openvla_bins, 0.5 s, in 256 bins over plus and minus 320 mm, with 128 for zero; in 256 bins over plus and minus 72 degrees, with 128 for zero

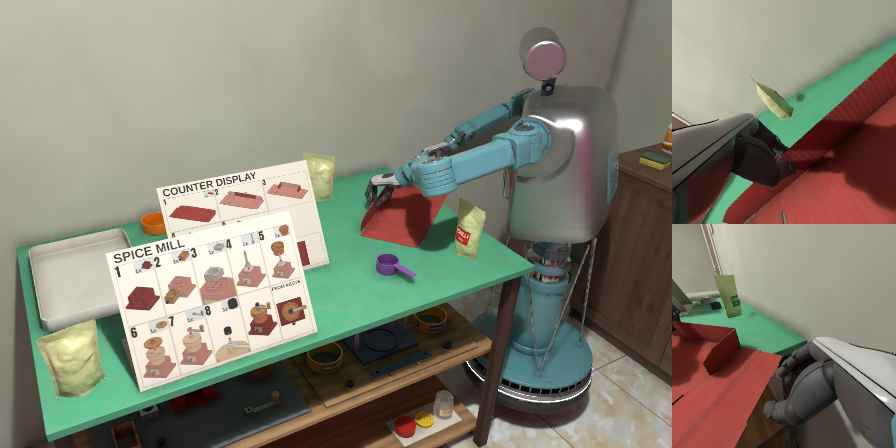R 340 -192 2231, -27 94 -21, -93 -20 31, 40, tips 15 19 124, 21 74 125, 4 74 125. L 132 -68 1949, -22 80 55, 90 39 -20, 0, tips 15 -41 123, 20 -52 126, 5 -52 125. Base. Camera 936, 2 -87 -49

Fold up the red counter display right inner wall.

124 128 116 127 128 128 107 128 128 128 128 128 128 128 128 128 128 128 128 128 128 128 0 128 128 128 128 128 128 128 128 128 128 128 128
